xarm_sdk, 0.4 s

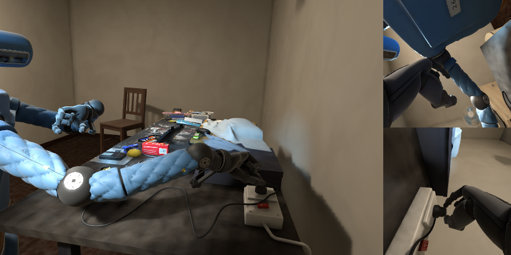R 805 -618 83, 58 -60 -55, 79 57 22, 4, tips 11 38 120, 26 73 125, 6 45 63, -14 43 57. L 363 -195 201, -8 -98 -20, 99 -5 -16, 32, tips 17 -13 123, 26 -79 125, 6 -44 75, -13 -41 66. Camera 242 -1061 390, 56 80 -21, 82 -56 4
right.set_servo_cartesian([805.0, -617.6, 83.0, 158.4, 54.1, 108.1])
right.set_gripper_position(37)
right.move_thumb(11.0, 38.4, 120.4)
right.move_index(25.9, 73.4, 125.5)
right.move_middle(5.6, 44.9, 63.4)
right.move_ring(-13.6, 43.1, 56.8)
left.set_servo_cartesian([362.9, -195.5, 201.0, -140.7, 75.3, 125.3])
left.set_gripper_position(281)
left.move_thumb(16.8, -13.3, 123.5)
left.move_index(26.5, -79.0, 124.7)
left.move_middle(5.6, -44.1, 75.0)
left.move_ring(-13.1, -40.6, 66.3)

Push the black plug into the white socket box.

right.set_servo_cartesian([777.3, -589.6, 129.0, 159.3, 53.8, 108.9])
right.set_gripper_position(219)
right.move_thumb(14.6, 19.4, 122.8)
right.move_index(27.1, 82.2, 125.0)
right.move_middle(5.6, 43.4, 69.4)
right.move_ring(-13.6, 40.6, 62.3)
left.set_servo_cartesian([362.9, -195.9, 200.1, -140.6, 75.3, 125.4])
left.set_gripper_position(284)
left.move_thumb(16.5, -13.1, 123.2)
left.move_index(26.2, -79.3, 124.7)
left.move_middle(5.6, -44.2, 75.7)
left.move_ring(-13.3, -40.8, 66.2)
